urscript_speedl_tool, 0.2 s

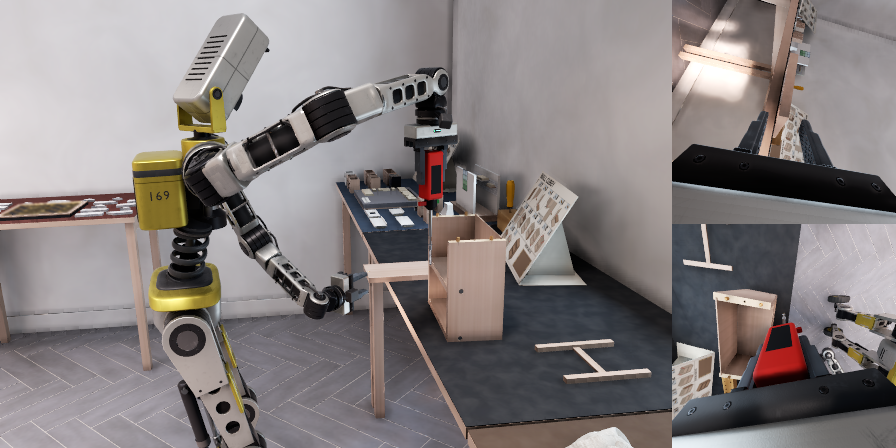R 204 244 1316, 0 100 1, -90 1 -43, 42. L 59 624 1677, 64 0 77, 0 -100 0, 44. Base. Camera 1432, -1 25 97, 100 3 0

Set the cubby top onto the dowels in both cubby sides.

speedl(in_tool([0.000, 0.000, 0.000, 0.00, 0.00, 0.00]), a=5) # right
rq_move(181) # right
speedl(in_tool([0.001, -0.001, 0.026, 0.00, 0.00, 0.00]), a=5) # left
rq_move(153) # left
set_base([0.000, 0.000, 0.00])
